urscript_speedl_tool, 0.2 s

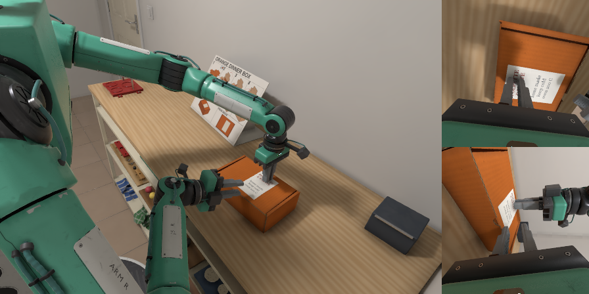R 73 541 568, 87 26 42, 20 -96 17, 24. L 177 561 645, 0 100 1, -76 1 -65, 10. Base. Camera 1474, 3 57 82, 100 -5 0

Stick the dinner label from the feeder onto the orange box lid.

speedl(in_tool([-0.010, 0.014, -0.051, 0.00, 0.00, 0.00]), a=5) # right
rq_move(199) # right
speedl(in_tool([-0.002, 0.091, -0.053, 0.01, -0.01, 0.01]), a=5) # left
rq_move(199) # left
set_base([0.000, 0.000, 0.00])
